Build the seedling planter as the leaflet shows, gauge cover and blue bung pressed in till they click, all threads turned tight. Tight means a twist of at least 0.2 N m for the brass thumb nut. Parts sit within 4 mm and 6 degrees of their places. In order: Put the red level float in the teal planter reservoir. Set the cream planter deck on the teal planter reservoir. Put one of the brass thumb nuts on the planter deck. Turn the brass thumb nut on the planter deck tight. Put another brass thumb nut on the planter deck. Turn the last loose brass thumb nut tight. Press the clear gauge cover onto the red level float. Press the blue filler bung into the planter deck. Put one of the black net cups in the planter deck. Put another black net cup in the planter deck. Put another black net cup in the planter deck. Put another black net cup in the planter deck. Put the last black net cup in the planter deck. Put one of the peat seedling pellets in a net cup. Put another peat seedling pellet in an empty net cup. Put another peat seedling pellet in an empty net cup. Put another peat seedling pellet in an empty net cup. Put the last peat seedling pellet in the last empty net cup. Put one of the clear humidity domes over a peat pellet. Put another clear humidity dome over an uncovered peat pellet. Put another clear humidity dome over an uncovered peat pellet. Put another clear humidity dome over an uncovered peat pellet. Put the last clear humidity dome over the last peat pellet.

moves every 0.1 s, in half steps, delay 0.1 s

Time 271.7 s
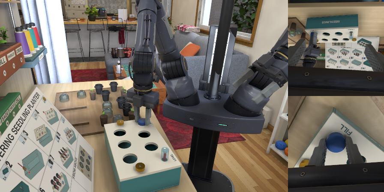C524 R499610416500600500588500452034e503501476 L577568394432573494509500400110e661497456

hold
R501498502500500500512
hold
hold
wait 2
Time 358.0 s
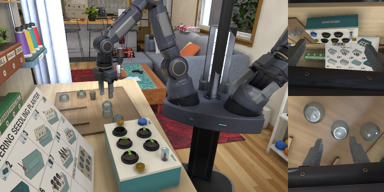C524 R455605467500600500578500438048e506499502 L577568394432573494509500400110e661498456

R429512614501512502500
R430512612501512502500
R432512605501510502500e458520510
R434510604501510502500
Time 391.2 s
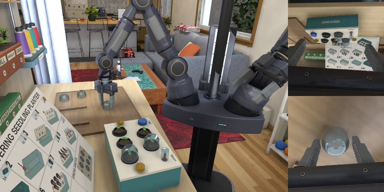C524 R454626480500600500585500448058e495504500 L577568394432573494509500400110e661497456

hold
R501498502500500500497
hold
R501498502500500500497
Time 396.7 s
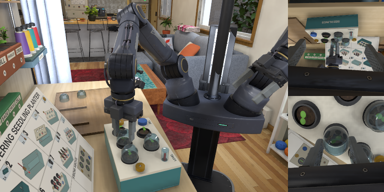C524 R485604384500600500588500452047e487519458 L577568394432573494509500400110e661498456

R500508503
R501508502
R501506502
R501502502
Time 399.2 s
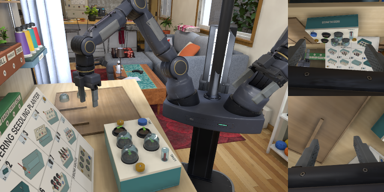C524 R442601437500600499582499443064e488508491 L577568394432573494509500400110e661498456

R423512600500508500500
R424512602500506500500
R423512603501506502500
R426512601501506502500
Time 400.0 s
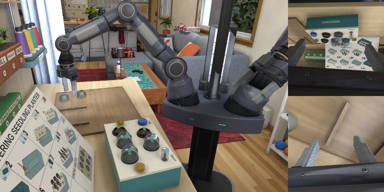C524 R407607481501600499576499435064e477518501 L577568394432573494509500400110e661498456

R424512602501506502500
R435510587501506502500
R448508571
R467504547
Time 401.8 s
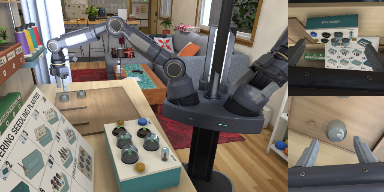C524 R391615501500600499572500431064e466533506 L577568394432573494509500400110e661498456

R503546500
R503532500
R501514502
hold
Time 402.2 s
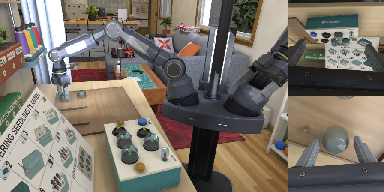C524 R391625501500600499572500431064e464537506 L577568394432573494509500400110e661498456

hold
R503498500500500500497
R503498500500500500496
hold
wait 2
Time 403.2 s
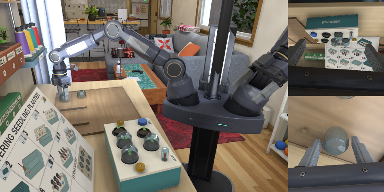C524 R391626501500600500572500431054e464537506 L577568394432573494509500400110e661498456

R501498502500500500497
hold
R503496500500500500497
hold
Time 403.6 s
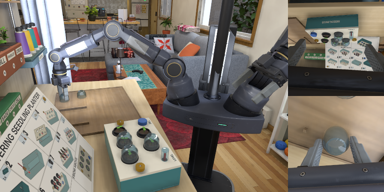C524 R391626501500600500572500431049e463537506 L577568394432573494509500400110e661498456

hold
R503498500498500501497
hold
hold
hold
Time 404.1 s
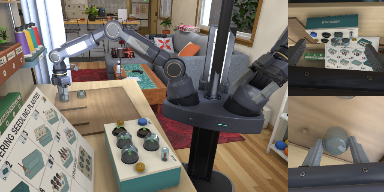C524 R391626501500600499572500431048e464537506 L577568394432573494509500400110e661498456

R510468494
R521438482500498500500
R552436453500494500500
R582456424500492500500
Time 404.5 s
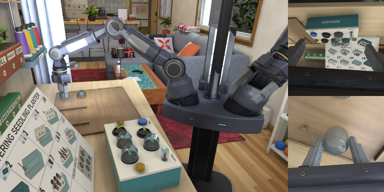C524 R394618498499600499573500432048e468529505 L577568394432574494509500400110e661498456

R598472408500492500500
R602476404500490500500e557434483
R604478406500490500500e554444486
R604478406500490500500
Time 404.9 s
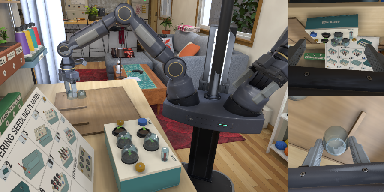C524 R411613482499600500577500436048e478517502 L577568394432573494509500400110e661498456

R601478406499492498500
R601478406499492498500
R599478407500490497500
R601478408502490499500
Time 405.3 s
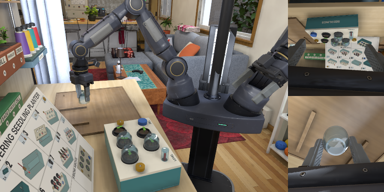C524 R432609462499600499581500441048e488508499 L577568394432574494509500400110e661497456

R599478407500490500500
R602478404499492498500
R602478404499492498500
R601480408500490500500
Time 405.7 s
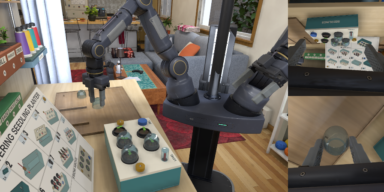C524 R456604441500600500585500447048e494504494 L577568394432573494509500400110e661497456

R601480408500490500500
R599480407499492498500e487510466
R599478407499492498500e483514459
R601478406499490498500
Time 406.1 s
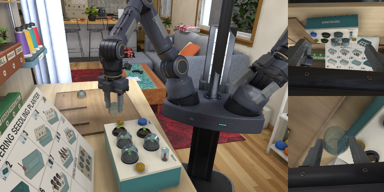C524 R476600421500600500588500453048e493505487 L577568394432573494509500400110e661498456

R599478407500490500500
R595482411500490500500
R578494431
R553506454499496498500
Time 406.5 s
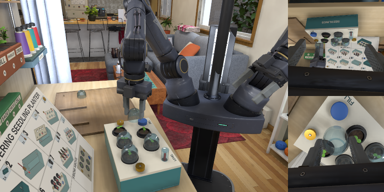C524 R496597403499600500591501459048e491509474 L577568393432573494509500400110e661498456

R526508478
R508504493
hold
hold
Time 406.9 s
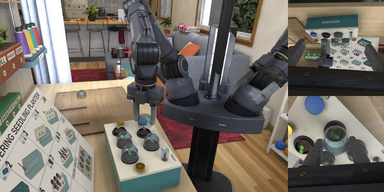C524 R501598398500600500592500460048e491510470 L577568394432573494509500400110e661498456

hold
R501498502
R501508502
R498524501
R498528501
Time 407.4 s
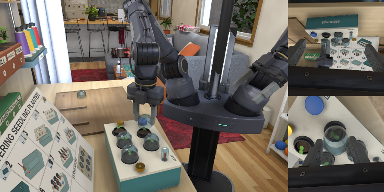C524 R501599398500600500592500460048e491510470 L577568394432573494509500400110e661498456

R498516501
hold
hold
hold
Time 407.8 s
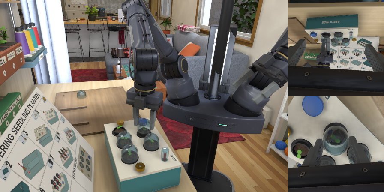C524 R501603398500600500592500460048e490511469 L577568394432573494509500400110e661498456

R501500502
R501504502
R501508502
R501508502
R500508503
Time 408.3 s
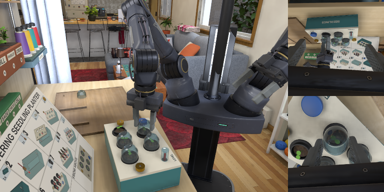C524 R501604398500600500592500460048e490512468 L577568394432573494509500400110e661498456

R500508503
R501508502
R501508502
R501506502
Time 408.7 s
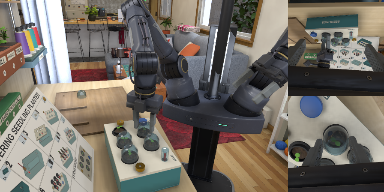C524 R501606398500600500592500460048e490512467 L577568394432573494509500400110e661498456

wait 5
R500498503
hold
hold
hold
R501500502498500501512
hold
R500498503500500500500
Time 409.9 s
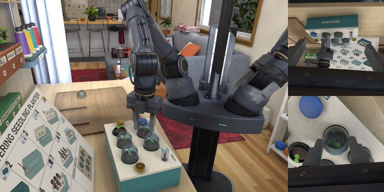C524 R501606398500600500592500460048e490512467 L577568394432573494509500400110e661498456

hold
hold
R501500502
R500482503
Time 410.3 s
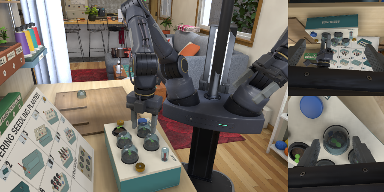C524 R501606398500600500592500460060e490512468 L577568394432573494509500400110e661498456

R497450505
R481434527500502500504
R457444561500506500500
R433468591500510500500
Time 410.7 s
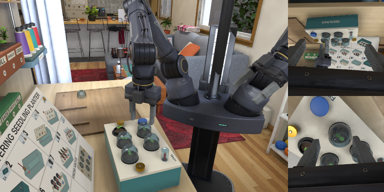C524 R498597402500600500591500459060e492509472 L577568393432573494509500400110e661498456

R422494606500512500500
R422512606500512500500
R421516607500512500500
R419514609500512500500
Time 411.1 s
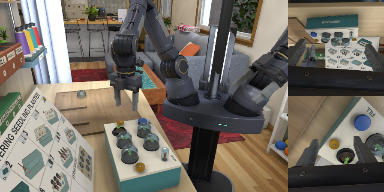C524 R480597425500600499587499451064e498502493 L577568394432573494509500400110e661498456

R421514610501512502500
R419514612501512502500
R419514612500512500500
R419514609500512500500
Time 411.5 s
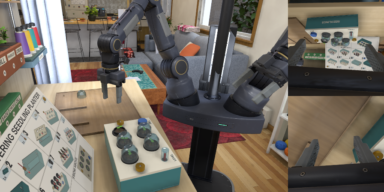C524 R463600447500600499582499443064e503500500 L577568394432573494509500400110e661498456

R418514610501512502500
R419514609501512502500
R421514607501512502500
R421514610500512500500
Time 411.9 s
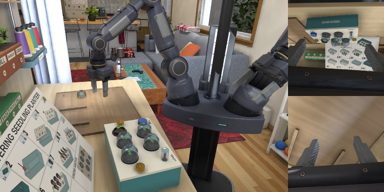C524 R448603467500600499578500437064e503500501 L577568394432573494509500400110e661498456

R421514610500512500500e461520507
R421514607501512502500e455524512
R418516610501512502500
R421514607501512502500
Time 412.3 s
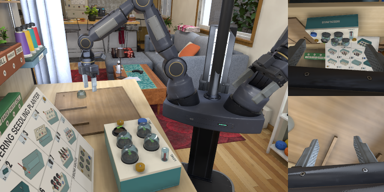C524 R428607492500600500571500430064e493505503 L577568394432573494509500400110e661497456

R422514606500512500500
R430512597501510502500
R445510577501508502500
R465506551501506502500
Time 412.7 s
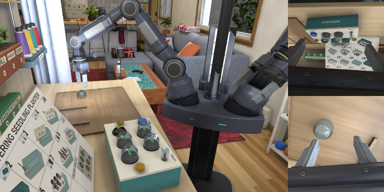C524 R413610512500600500566500425064e482514506 L577568394432573494509500400110e661497456

R486502520
R498498504
hold
hold
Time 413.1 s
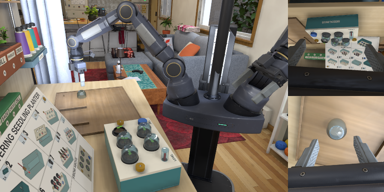C524 R411610514500600500565500424064e480515507 L577568394432573494509500400110e661497456

hold
hold
R504498499
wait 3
R503522500
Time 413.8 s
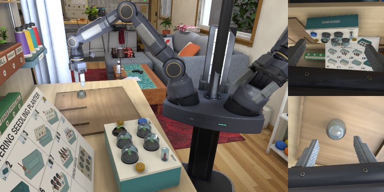C524 R411610514500600500565500424064e481515507 L577568394432573494509500400110e661497456

R503548500
R503564500
R500560500
R503548500
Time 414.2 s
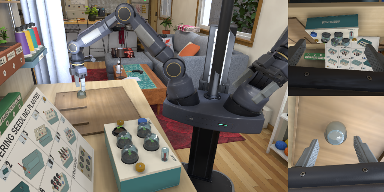C524 R411618514500600500565500424064e478518507 L577568394432573494509500400110e661497456

R503530500
R503514500
R501504502
hold
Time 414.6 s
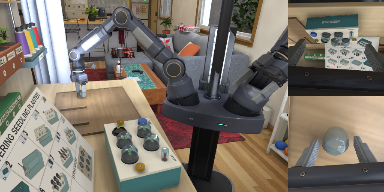C524 R411626514500600500565500424064e475521507 L577568394432573494509500400110e661497456

R501498502500500500497
R503496500500500500496
hold
hold
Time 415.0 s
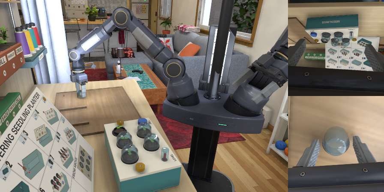C524 R411626514500600500565500424060e475521507 L577568394432573494509500400110e661497456

R501498502498500501497
hold
R503498500500500500497
hold
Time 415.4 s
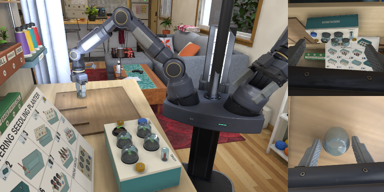C524 R411626514500600500565500424054e475521508 L577568394432573494509500400110e661497456

R503498500500500500497
R501498502
R501498502500500500497
hold
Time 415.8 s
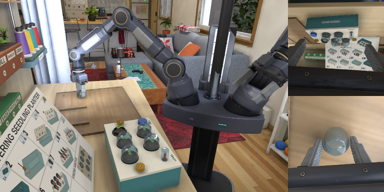C524 R411626514500600500565500424048e475521508 L577568394432573494509500400110e661497456

R503498500500500500497
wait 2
R505466493
R513438481
R532434446500496500500
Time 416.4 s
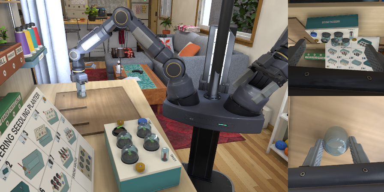C524 R411624514500600500565500424047e476520507 L577568394432574494509500400110e661497456

R554452412500492500500
R567468390500490500500
R570476388500490500500
R571478383500488500500
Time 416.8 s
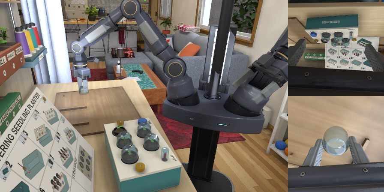C524 R421613498500600500568500427047e485510503 L577568394432573494509500400110e661497456

R570478382500488500500
R568478383499490498500
R568478386499490498500
R570478385499490498500
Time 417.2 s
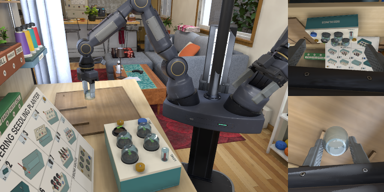C524 R437609471500600500574500433047e495504498 L577568394432573494509500400110e661497456

R571480383500490500500
R570478382500490500500
R570478385499490498500
R568478386499490498500e485508476
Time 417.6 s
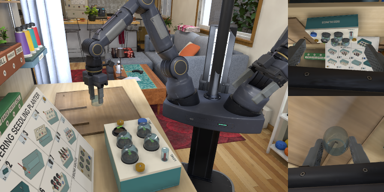C524 R452604446500600500579501439047e496503494 L577568394432573494509500400110e661497456

R568480386500490500500
R570478382498490501500
R570478385497490500500
R568480386499490498500
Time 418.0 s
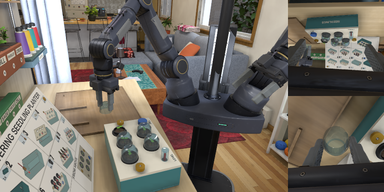C524 R466600422499600500583501445047e492506485 L577568393432573494509500400110e661497456

R565482391500490500500
R554490412500492500500
R537498442500494500500
R519502473
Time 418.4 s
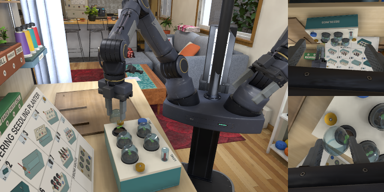C524 R478598402500600500587501450047e490510473 L577568393432573494509500400110e661497456

R508500491
R501498502497500500500
hold
hold
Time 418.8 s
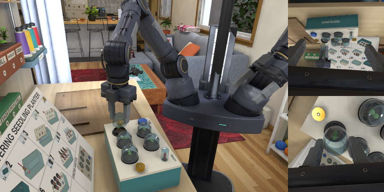C524 R480598400500600500587500451047e490510472 L577568394432573494509500400110e661497456

hold
hold
R500500503
R498500504
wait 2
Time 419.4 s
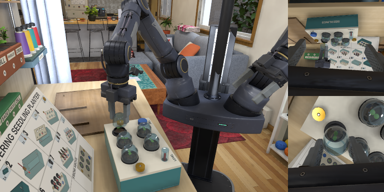C524 R479598400500600500587500451047e490510472 L577568394432573494509500400110e661497456

hold
R498516501
R498530501
R498524501
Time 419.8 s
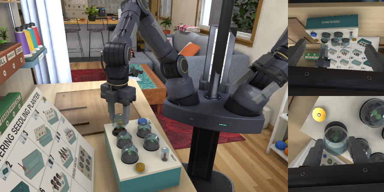C524 R479601400500600500587500451047e489511471 L577568394432573494509500400110e661497456

R501508502
hold
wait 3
R501500502
R501504502
